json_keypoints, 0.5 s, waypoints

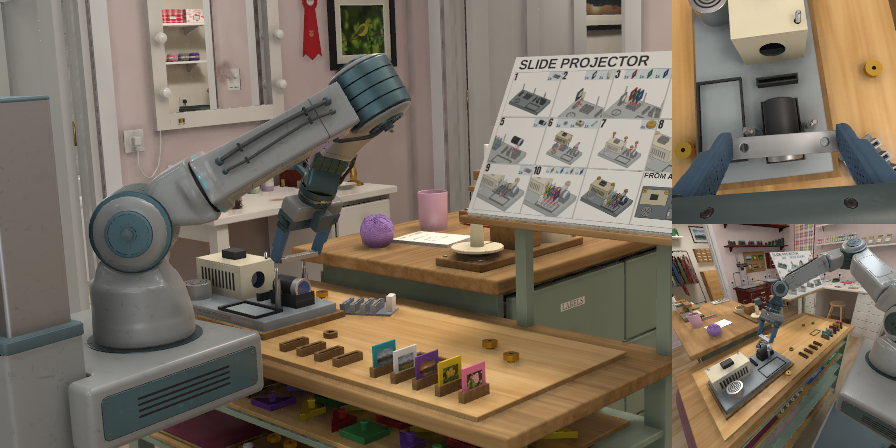R 540 147 144, 7 50 -87, 99 -15 0, 87. Base. Camera -792 -1128 505, 74 65 -17, 65 -76 -5
{"arm": {"points": [531.7, 87.7, 247.5, 487.4, 155.2, 143.7, 593.5, 139.0, 143.4]}, "base": [0.0, 0.0, 0.000]}

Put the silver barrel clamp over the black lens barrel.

{"arm": {"points": [531.7, 106.2, 244.5, 489.8, 171.3, 140.7, 586.4, 160.6, 140.5]}, "base": [0.2, 0.0, 0.000]}
